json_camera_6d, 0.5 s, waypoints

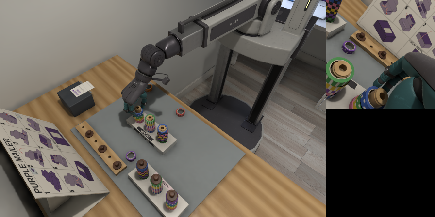R -106 7 911, 1 63 77, -73 53 -42, 33, tips 15 19 122, 24 68 123, 7 66 123, -8 29 66, -17 31 59. Base. Camera 805, -1 -64 -77
{"arm": {"position": [-0.106, 0.007, 0.911], "rotation": [0.682, 0.559, -0.472, -0.731, 0.533, -0.425], "gripper": 0.033, "thumb": [0.015, 0.019, 0.122], "index": [0.024, 0.068, 0.123], "middle": [0.007, 0.066, 0.123], "ring": [-0.008, 0.029, 0.066], "little": [-0.017, 0.031, 0.059]}, "base": [0.000, 0.000, 0.000]}

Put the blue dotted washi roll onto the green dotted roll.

{"arm": {"position": [-0.106, -0.003, 0.891], "rotation": [0.607, 0.608, -0.512, -0.795, 0.475, -0.378], "gripper": 0.046, "thumb": [0.015, 0.011, 0.122], "index": [0.024, 0.077, 0.123], "middle": [0.007, 0.075, 0.123], "ring": [-0.008, 0.029, 0.069], "little": [-0.017, 0.031, 0.061]}, "base": [0.000, 0.000, 0.000]}
